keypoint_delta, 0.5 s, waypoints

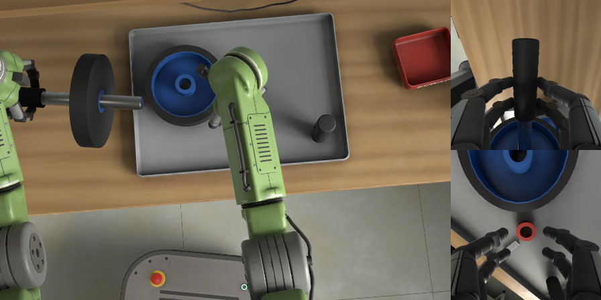R 0 1216 282, 0 100 0, 58 0 81, 51, tips 18 -34 146, 18 34 146, -18 34 147, -18 -33 146. L -393 1094 285, 1 100 0, 9 0 100, 28, tips 19 21 146, 18 -24 146, -18 -23 146, -18 21 146. Camera 1284, -2 99 17, 100 2 0

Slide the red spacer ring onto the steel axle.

R501533500503501506495501494t500505501i500496501m500495500r500504501 L499498499502500486504500516t500465482i500551467m500551467r500452465
